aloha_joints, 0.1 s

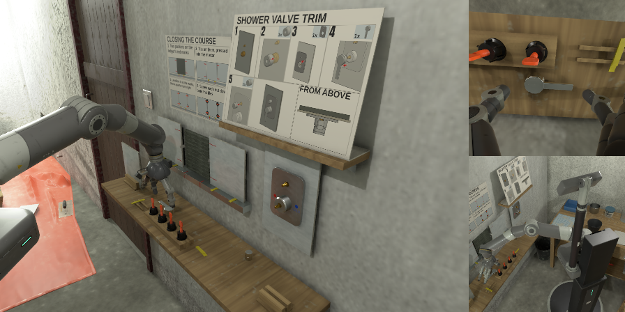R joints -62 71 18 52 -41 66 -70, 333 699 75, 6 4 -100, -67 74 -1, 124, tips 0 -75 176, 30 125 157, 0 72 178, -30 125 157. Torso joints 806. Base. Camera 665 -517 749, -2 93 -37, 100 2 0
[-1.081, 1.245, 0.308, 0.901, -0.718, 1.152, -1.221, 0.82, 0.000, -0.075, 0.176, 0.030, 0.125, 0.157, 0.000, 0.072, 0.178, -0.030, 0.125, 0.157, 0.806, 0.000, 0.000, 0.000]

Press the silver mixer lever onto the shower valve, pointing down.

[-1.087, 1.346, 0.315, 0.727, -0.718, 1.288, -1.336, 0.82, 0.000, -0.075, 0.176, 0.030, 0.125, 0.157, 0.000, 0.073, 0.178, -0.030, 0.125, 0.157, 0.806, 0.000, 0.000, 0.000]
